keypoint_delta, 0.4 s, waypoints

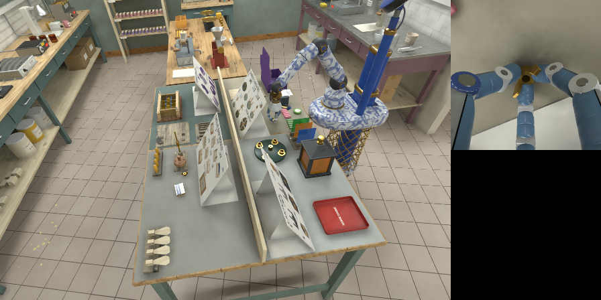R 268 1076 1385, 0 100 0, -81 0 -59, 11, tips 0 -14 146, 12 8 147, -11 6 146. Base. Camera 1095, -4 70 72, 100 6 0

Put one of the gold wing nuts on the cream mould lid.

R506438560492501492508501506t500518491i479483485m519491488 B500500500
